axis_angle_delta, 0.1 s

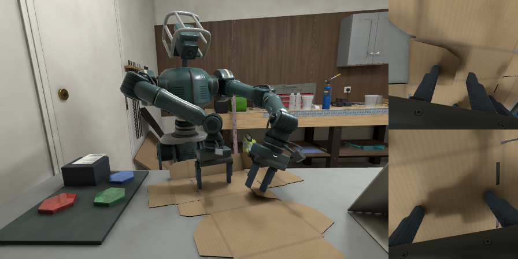R 498 -45 15, 0 0 -100, -1 -100 0, 100. L 607 48 37, -3 -42 -91, -7 -91 42, 45. Base. Camera 1067 -289 331, -93 29 -20, 31 95 -4

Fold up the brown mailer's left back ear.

right position: -0.2 0.0 -1.3; rotation: 0.66 0.72 -0.21 0.9; gripper: 10.0
left position: 0.1 -0.2 -0.9; rotation: 0.13 0.99 -0.07 0.1
base: 0.0 0.0 0.0
